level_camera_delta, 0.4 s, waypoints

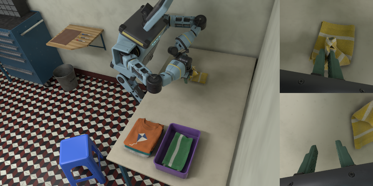R 196 1215 1308, 8 99 15, 48 -17 86, 40. L 250 1254 1499, 65 74 -19, -38 10 -92, 9. Base. Camera 2118, -10 70 70, 99 13 0

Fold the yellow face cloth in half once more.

L496504502500500499498
